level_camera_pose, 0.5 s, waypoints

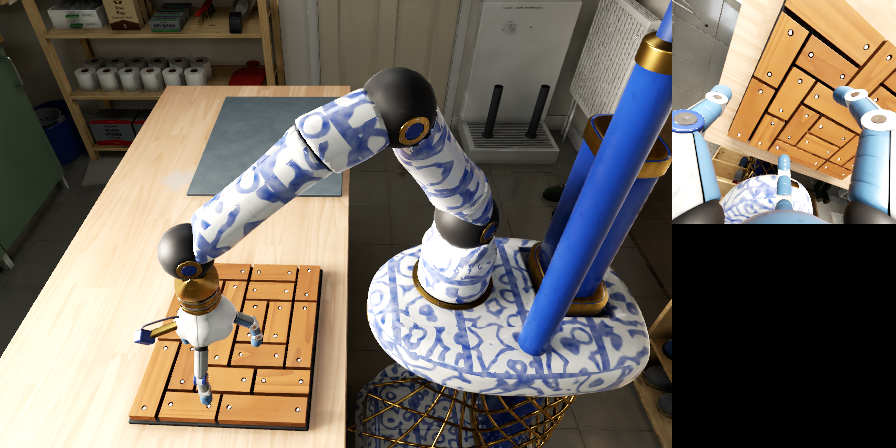R -209 703 435, -3 100 -1, 4 1 100, 122, tips 0 -71 147, 59 34 147, -59 34 147. Base. Camera 822, -1 68 73, 100 1 0
R448676359497600499504501600122t500500500i500500500m500500500 B500500500

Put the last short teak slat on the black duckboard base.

R461661365498600500505500600142t500490500i512507500m488507500
